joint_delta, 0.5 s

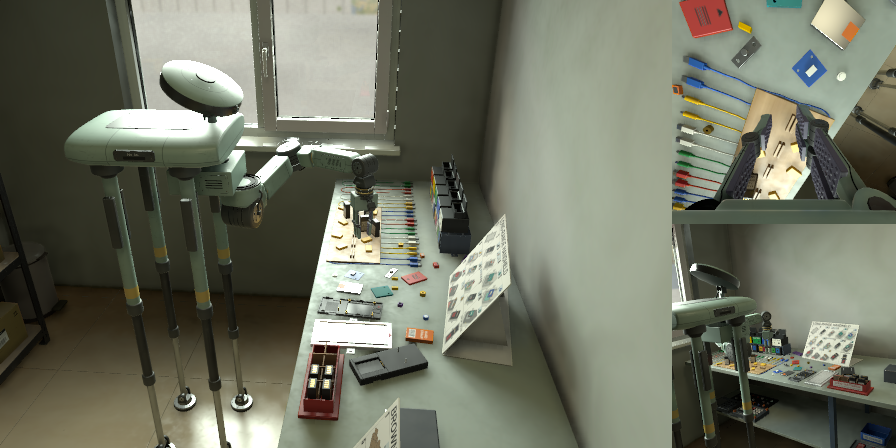R joints -76 100 76 118 74 97 25, 625 111 907, 0 -1 -100, -93 -36 0, 31. Torso joints 609. Base. Camera 639 -1603 1809, -6 89 -46, 100 6 0

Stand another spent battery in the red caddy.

R428513541335527500707500 T499 B500500500
